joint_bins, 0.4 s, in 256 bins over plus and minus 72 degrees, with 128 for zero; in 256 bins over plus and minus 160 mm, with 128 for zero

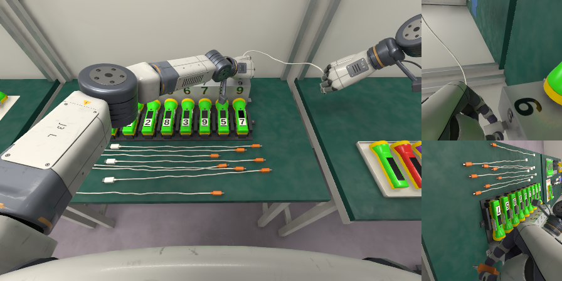R joints 94 65 -97 80 123 -64 -118, 609 -371 203, 57 -1 -82, -34 91 -25, 2, tips 17 35 124, 16 57 126, 6 45 63, -10 42 56, -22 41 51. L joints 82 -2 -105 44 81 -14 -47, 775 -118 132, 77 2 -64, -5 100 -3, 4, tips 15 -34 124, 16 -61 125, 7 -45 63, -10 -43 56, -22 -42 51. Torso joints 706. Base. Head 0 55. Camera 120 0 606, 57 0 -82, 0 -100 0

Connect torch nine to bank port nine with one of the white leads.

128 128 128 128 128 128 128 0 128 128 128 128 128 128 128 128 128 128 128 128 128 128 128 132 128 116 131 110 136 156 0 129 127 127 128 127 128 128 128 128 128 128 128 128 128 128 128 128 128 128 128 128
